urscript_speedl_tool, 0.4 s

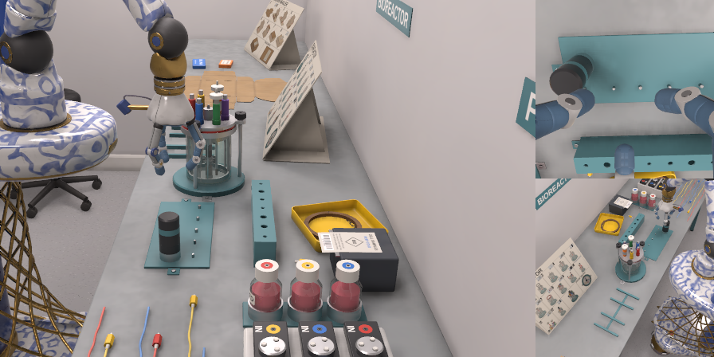R -179 484 1142, -1 100 1, 49 0 87, 56, tips 0 -36 146, 31 18 147, -31 18 147. Base. Camera 668, 1 41 91, 100 -3 0

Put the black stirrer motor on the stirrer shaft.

speedl(in_tool([-0.081, -0.135, 0.114, 0.00, 0.00, -0.04]), a=5)
rq_move(155)
set_thumb([0.000, 0.000, 0.000])
set_index([0.000, 0.000, 0.000])
set_middle([0.000, 0.000, 0.000])
set_base([0.000, 0.000, 0.000])
